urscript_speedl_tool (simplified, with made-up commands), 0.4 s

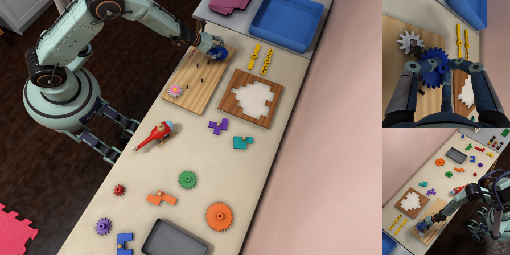R 151 894 790, 76 61 24, 55 -39 -74, 18, tips 0 -19 146, 11 6 143, -17 11 146. Base. Camera 982, 1 92 39, 100 -2 0

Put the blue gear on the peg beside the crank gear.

speedl(in_tool([-0.016, -0.010, 0.015, -0.01, -0.01, 0.01]), a=5)
rq_move(249)
set_thumb([0.000, 0.000, 0.000])
set_index([0.000, 0.000, 0.000])
set_middle([0.000, 0.000, 0.000])
set_base([0.000, 0.000, 0.000])
